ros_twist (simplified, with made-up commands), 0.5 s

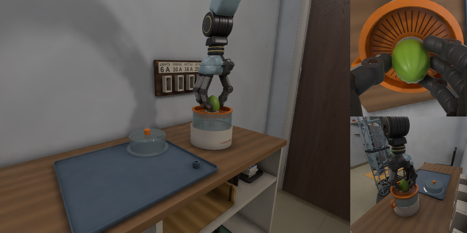R 630 -493 969, 1 1 -100, 39 92 1, 50, tips 0 -34 175, 30 28 177, 0 39 179, -30 25 177. Camera 192 85 1100, 73 -63 -25, -66 -75 -1

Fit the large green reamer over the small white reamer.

twist: {linear: {x: 0.002, y: 0.000, z: -0.020}, angular: {x: 0.00, y: 0.00, z: 0.00}}
gripper: {position: 0.035}
thumb: {thumb_x: 0.000, thumb_y: 0.000, thumb_z: 0.000}
index: {index_x: 0.000, index_y: 0.000, index_z: 0.000}
middle: {middle_x: 0.000, middle_y: 0.000, middle_z: 0.000}
ring: {ring_x: 0.000, ring_y: 0.000, ring_z: 0.000}
